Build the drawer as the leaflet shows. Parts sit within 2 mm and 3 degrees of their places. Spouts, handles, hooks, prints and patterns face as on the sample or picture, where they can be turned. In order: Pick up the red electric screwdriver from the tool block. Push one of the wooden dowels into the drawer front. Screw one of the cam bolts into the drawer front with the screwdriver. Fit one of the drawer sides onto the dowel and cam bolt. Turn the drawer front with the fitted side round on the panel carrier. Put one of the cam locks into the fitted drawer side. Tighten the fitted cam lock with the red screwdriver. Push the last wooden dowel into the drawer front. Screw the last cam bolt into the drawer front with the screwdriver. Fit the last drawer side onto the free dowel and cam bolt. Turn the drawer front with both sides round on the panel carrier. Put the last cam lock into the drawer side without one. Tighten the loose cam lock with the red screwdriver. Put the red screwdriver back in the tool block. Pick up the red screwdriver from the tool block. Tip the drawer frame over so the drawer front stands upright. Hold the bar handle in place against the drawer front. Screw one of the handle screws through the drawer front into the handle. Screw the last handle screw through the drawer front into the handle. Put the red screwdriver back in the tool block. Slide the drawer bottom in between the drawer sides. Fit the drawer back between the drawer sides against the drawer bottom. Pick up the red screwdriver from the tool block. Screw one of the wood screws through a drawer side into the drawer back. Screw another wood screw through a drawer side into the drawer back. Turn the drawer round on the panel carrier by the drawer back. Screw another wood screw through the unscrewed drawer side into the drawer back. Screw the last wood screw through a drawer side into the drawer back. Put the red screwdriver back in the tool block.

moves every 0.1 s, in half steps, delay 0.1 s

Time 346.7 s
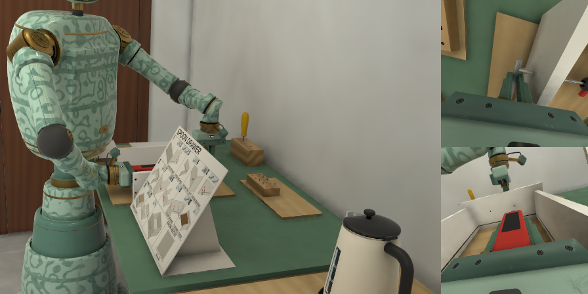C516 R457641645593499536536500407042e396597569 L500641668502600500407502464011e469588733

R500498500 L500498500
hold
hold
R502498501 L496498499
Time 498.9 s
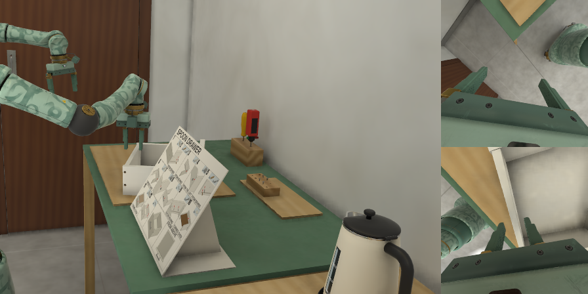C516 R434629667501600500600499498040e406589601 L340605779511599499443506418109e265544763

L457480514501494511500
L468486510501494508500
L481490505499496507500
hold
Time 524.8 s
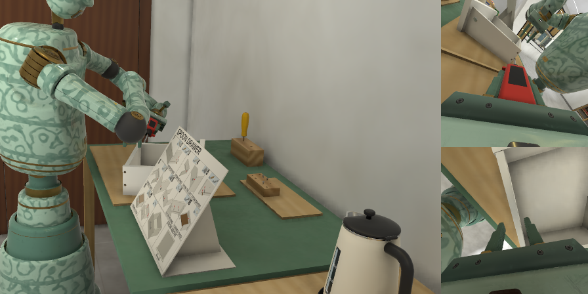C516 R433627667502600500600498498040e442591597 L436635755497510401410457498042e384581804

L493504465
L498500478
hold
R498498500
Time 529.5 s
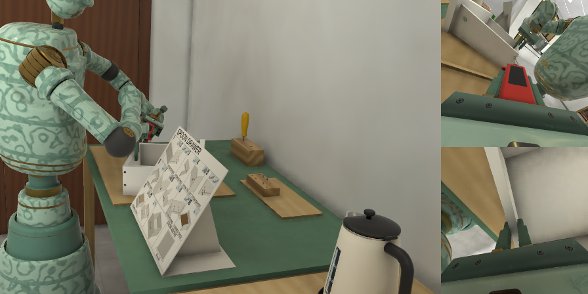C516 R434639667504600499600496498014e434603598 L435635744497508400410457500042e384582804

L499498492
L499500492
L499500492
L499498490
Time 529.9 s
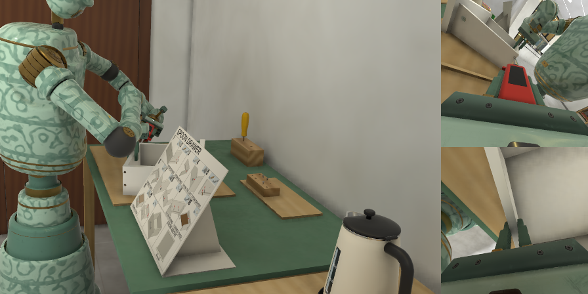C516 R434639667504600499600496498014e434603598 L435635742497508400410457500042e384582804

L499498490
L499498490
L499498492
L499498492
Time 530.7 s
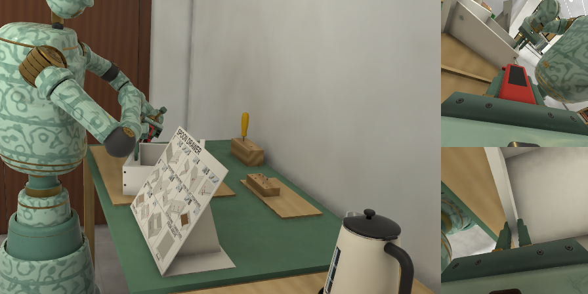C516 R434639667504600499600496498014e434603598 L435635739497508400410457499042e384582804

hold
L498498498498500500500
hold
hold
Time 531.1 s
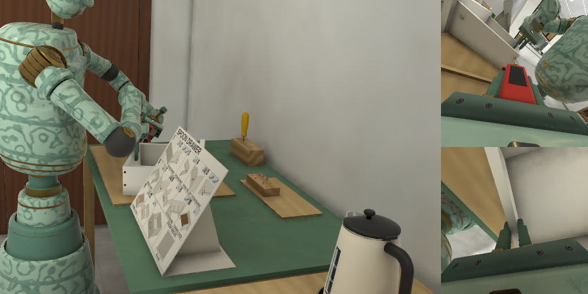C516 R434639667504600499600496498014e434603598 L435635739497509400410457499042e384582804

R498500502 L500496496498500500500
R498500504 L501496494
R497500506 L499496492
R497502508 L499498490
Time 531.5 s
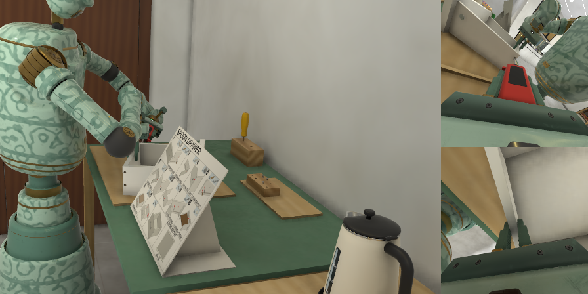C516 R434639667504600499600496498014e434603598 L435635739497509400410456499042e384582804

R497502512 L499498488
R499502514 L499498486
hold
hold
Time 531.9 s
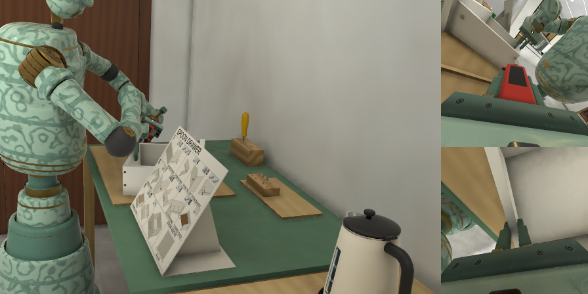C516 R434639667504600499600496498014e435603598 L435635739497509400410456499042e384582804

hold
hold
hold
L499498486
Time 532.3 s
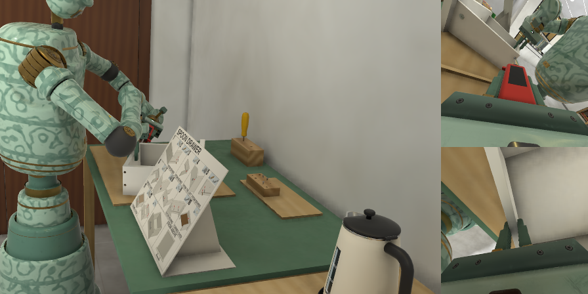C516 R434639667504600499600496498014e435603598 L435635739497509400410456499042e384582804

hold
L499498486
L499498486
L499498486
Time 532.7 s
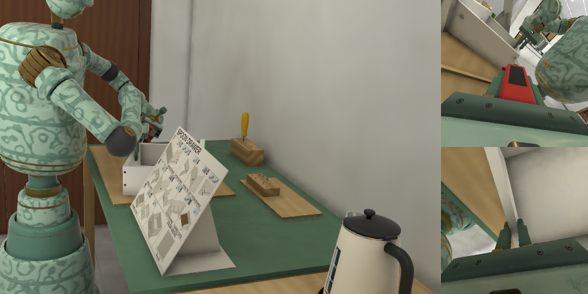C516 R434639667504600498600496498014e435603598 L435635739497509400410456499042e384582804

L499498486
hold
L499498486
hold
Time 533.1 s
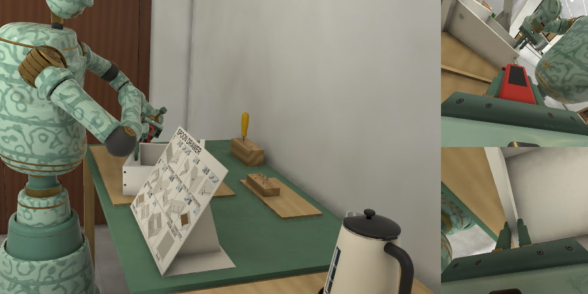C516 R434639667504600498600496498014e435603598 L435635739497509400410456499042e384582804

hold
R496502516 L500498484
R496502518 L498498480
R498502520 L498498478
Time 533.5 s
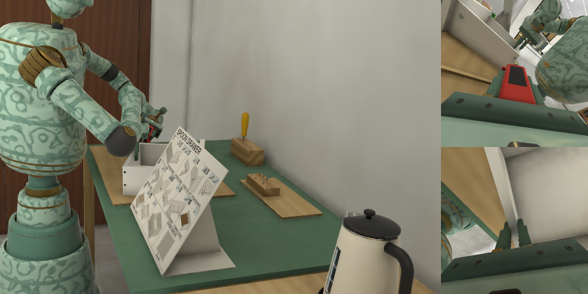C516 R434639667504600498600496498014e435603599 L435635738497509400410456499042e384582804

R498502522 L498500476496500498500
hold
L498500476
hold
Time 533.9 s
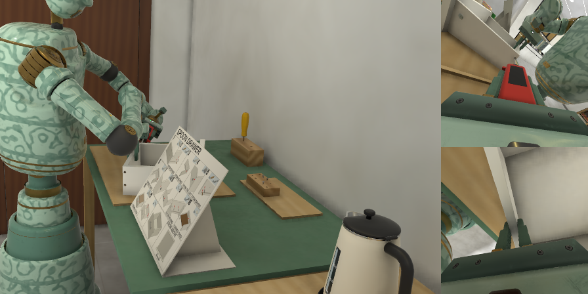C516 R434639668504600497600496498014e435602599 L435635738497509400410456499042e384583803

hold
hold
hold
L498498476
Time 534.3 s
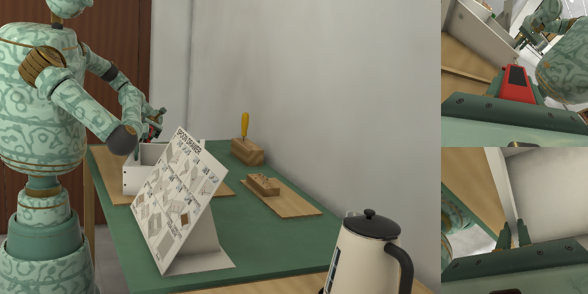C516 R434639668504600497600496498014e436602599 L435635738497509400410456499042e384583803

L499498474
L499500472
L499500472
L499500472
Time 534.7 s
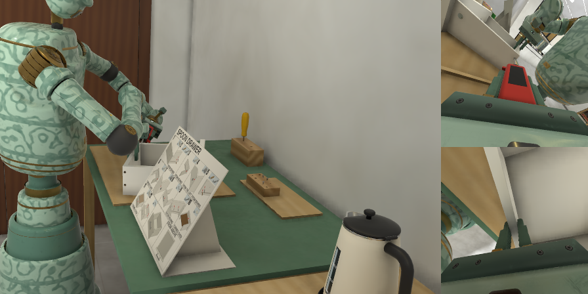C516 R434639668504600497600496498014e436602599 L435635737497509400410456499042e384583803

L499500470
hold
hold
hold
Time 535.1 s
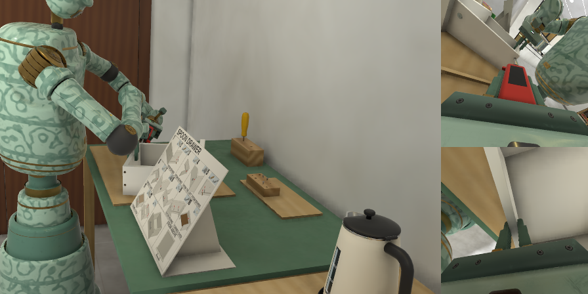C516 R434639668504600497600496498014e436602599 L435635737497508400410456499042e384583803

L499500470
hold
hold
L499500470
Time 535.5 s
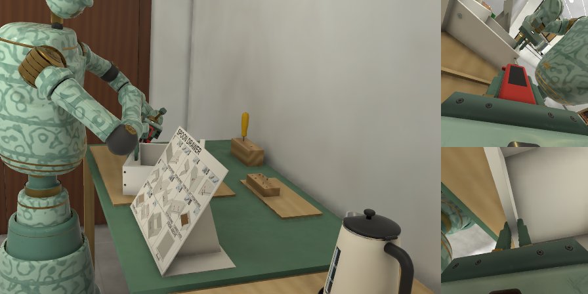C516 R434639668504600497600496498014e436602599 L435635737497508400410456499042e384583803

hold
hold
L499500470
hold
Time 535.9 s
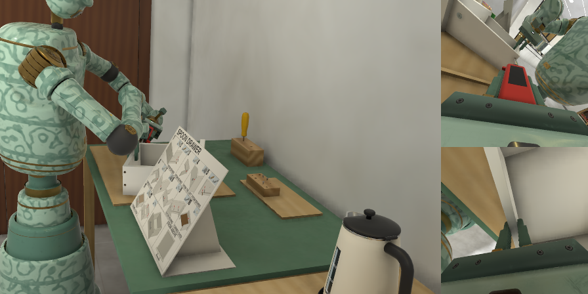C516 R434639668504600497600496498014e436602599 L435635736497508400410456499042e384583803

L499500470
hold
hold
L499500470
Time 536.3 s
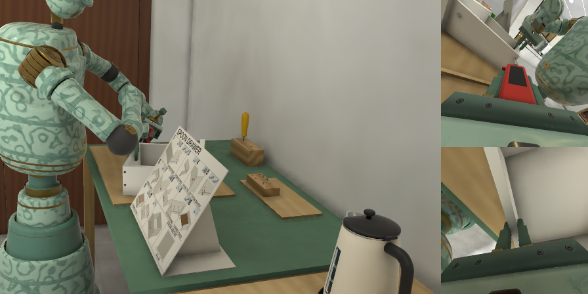C516 R434639668504600497600496498014e436602599 L435635736497508400410456499042e384583803

hold
L499500470
hold
L499500470
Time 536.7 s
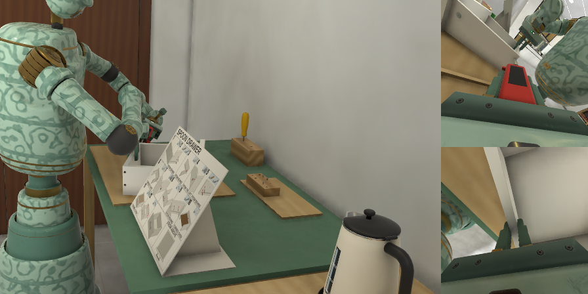C516 R434639668504600497600496498014e436602599 L435635736497508400410456499042e384583803

hold
hold
L499500470
hold
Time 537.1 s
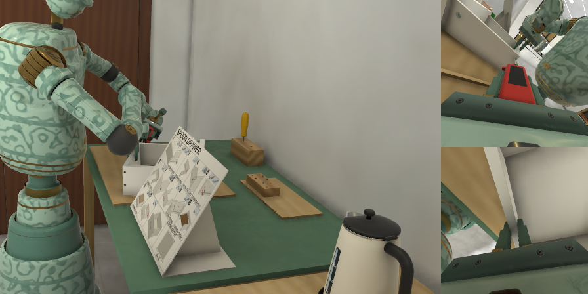C516 R434639668504600497600496498014e436602599 L435635735497508400410455499042e384583803

L499500470
hold
hold
hold
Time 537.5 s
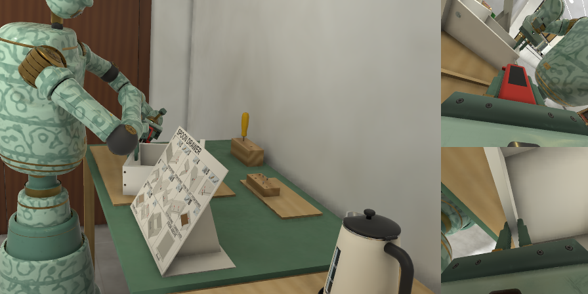C516 R434639668504600497600496498014e436602599 L435635735497508400411455499042e384583803

L499500470
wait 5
L499500468
hold
hold
R498500516 L499500474
R501498510 L498500480
R502496504 L497498486
R502494502 L497498492
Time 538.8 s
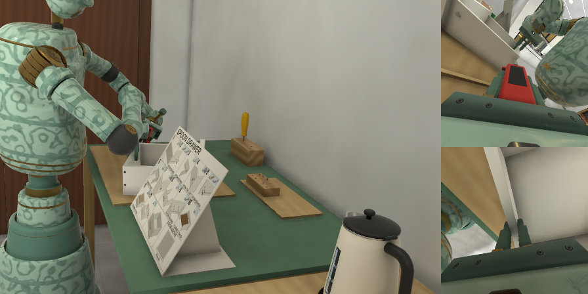C516 R434639668504600497600496498014e436602599 L435635735497508400410455499042e384583803

R502494500 L498496502
L499496508
L499498508
hold
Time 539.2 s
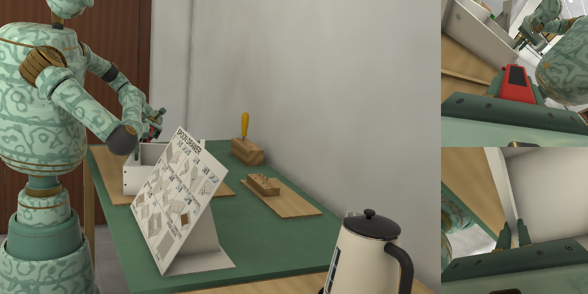C516 R434639667504600498600496498014e435602599 L435635736497508400410457499042e384583803

L498498500
hold
R500496502504500500527
R502496500502500498500
R502494498498500498500
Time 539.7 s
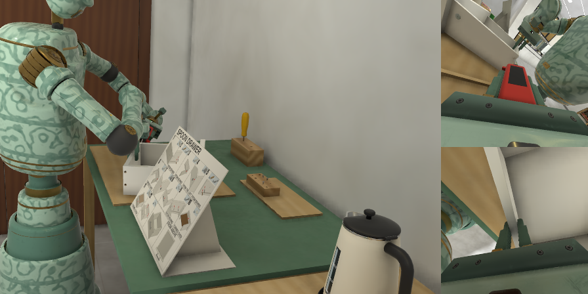C516 R434639667504600498600496498014e435602599 L435635736497508400410457500042e384583803

hold
R502496498
hold
R500500498500500498500
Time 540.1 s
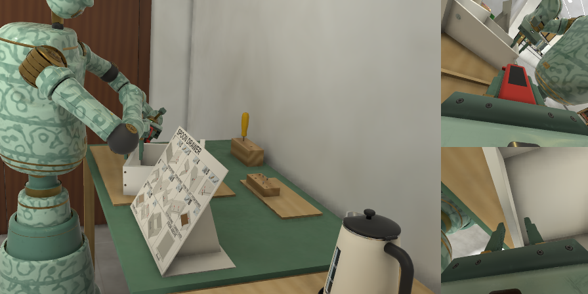C516 R434638667504600497600496498041e436601599 L435635737497508400410457500042e384583803

hold
L500498500
hold
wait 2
R498480500 L500496518
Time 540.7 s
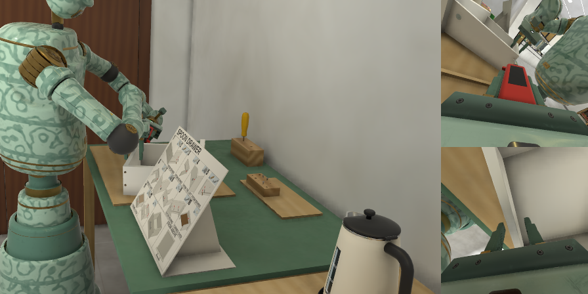C516 R434638667505600497600495498041e436601599 L435635737497508400410457500042e384583803

R496460502500500502500 L501490534502500500500
R494440499 L504468537510502499500
R488430497500500502500 L508446525520502498500
R483430490498500502500e534434503 L509426509526504499500
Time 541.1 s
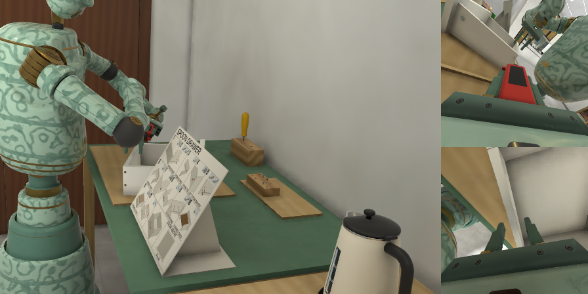C516 R434631667504600497600496498041e441594599 L435632742496511401410457499042e382580805

R479438486 L508418499528504497500
R483450488498500502500 L510422497526504497500
R487464491498500504500 L508434497522504498500
R492480495498500502500 L506450499516504500500
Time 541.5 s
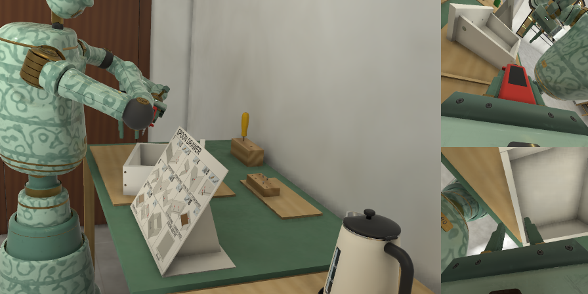C516 R430618665504600496600496498041e447581600 L437617743494531405409460492042e377569809

L504464498510502499500
L502480498506500499500
hold
hold
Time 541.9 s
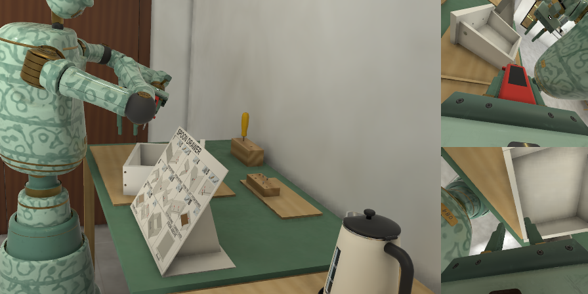C516 R429615664503600495600497498041e448577600 L438609743493540409408461490042e376565810

hold
hold
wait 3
B501500498
B504498491
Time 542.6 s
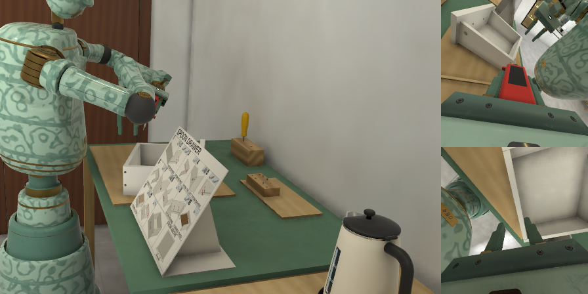C516 R429615664503600495600497498041e448577600 L438609743493540409408462490042e376565810

L500498498 B509496480
B514494470
B519493461
B522491454
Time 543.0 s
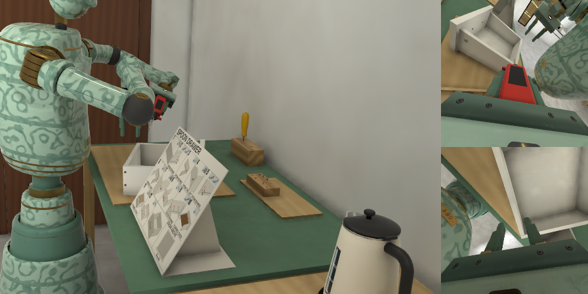C516 R433615658502600495600497492041e448577594 L448609735487540409408462496042e387565807

B524490448
B525489444
B526489442
B526489444
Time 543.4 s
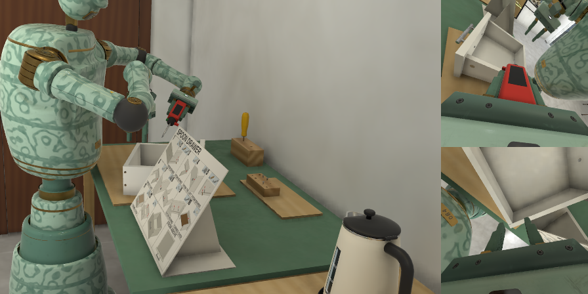C516 R441615642501600494597497476041e445577577 L467609716473540413408462511042e417565797

B525489446
L498498500 B523490451
B520492457
B516493465
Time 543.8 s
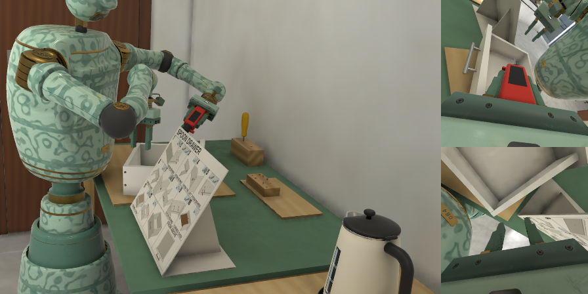C516 R446616624501600494592497461041e440577559 L483609693460540418411461525042e447565781

B512495475
B507497486
hold
hold
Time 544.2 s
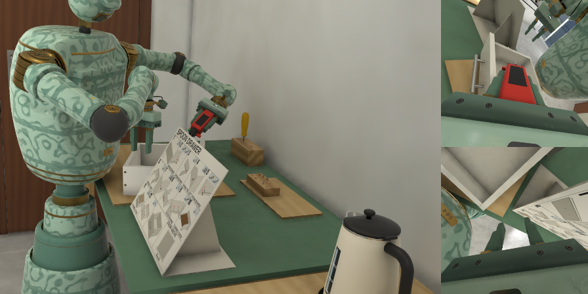C516 R447616617500600494589497455041e436578551 L489609683454541421413461530042e461565772

hold
hold
hold
L514484497505500496500
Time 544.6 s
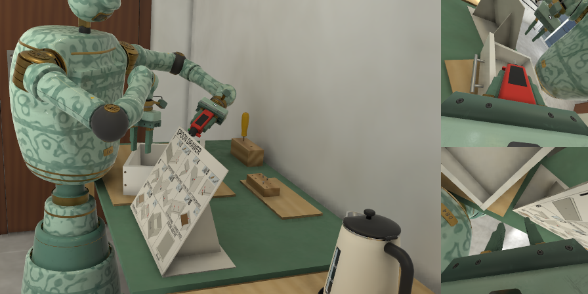C516 R447616617500600494590497455041e436577551 L489609684455540421413462530042e461565772

L530468494512500491500
L545458488519502487500
L553454481524502485500
L563456473528502484500
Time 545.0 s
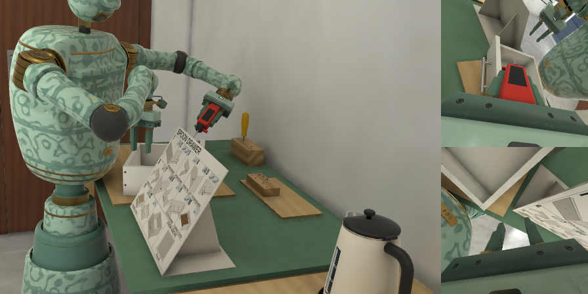C516 R447615617500600494590497455041e436577551 L498602681458554427410465526042e467563768

L569462467531504480500
L569476462533504480500
L567486457530502478500
L567498455530502478500
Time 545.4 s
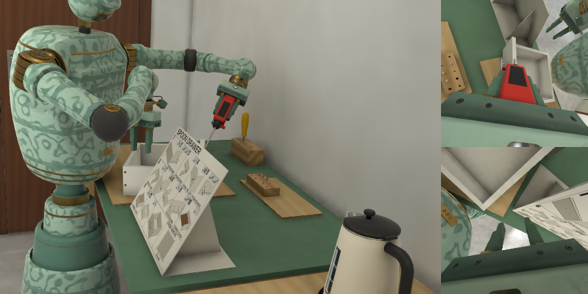C516 R447616617500600494590497455041e436577551 L513596674466575443406473521042e479558754

L567506455532502478500
L567514455532502478500
L565518457532504478500
L565522462532504478500
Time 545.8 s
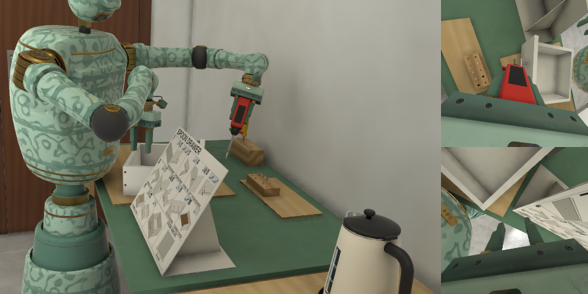C516 R447616617500600494590497455041e436577551 L527599664477590464403483518042e489552735

L564526466530502478500
L565526473530502478500
L565524479531504480500
L557518486527504482500
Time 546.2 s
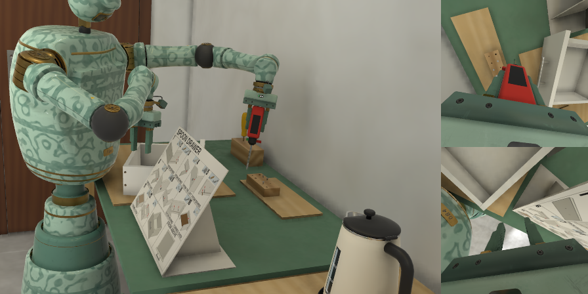C516 R447615617500600494590497455041e436577551 L539604658489598483402492517042e493550720

L546514492524502483500
L535510498519502487500
L525506499514502491500
L513504502
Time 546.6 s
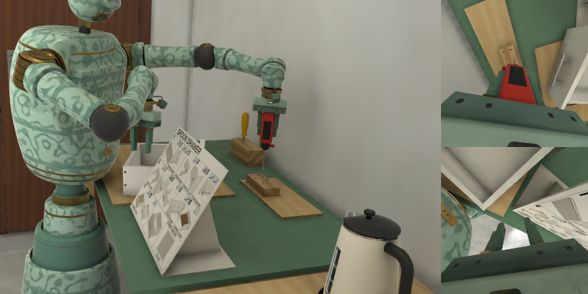C516 R447615617500600494590497456041e436577551 L550607657500600500402500517042e493549701

hold
hold
hold
hold
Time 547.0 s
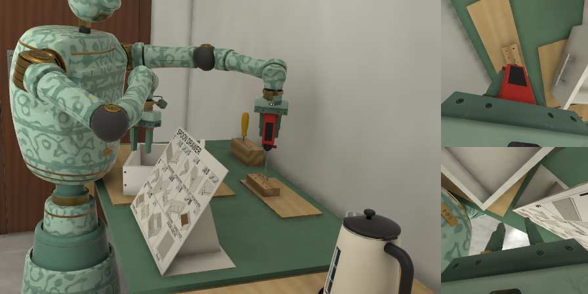C516 R447615617500600494590497456041e436577551 L550608657500600501402500518042e493549700

L495510498
L494522496
L494524496
L497518497
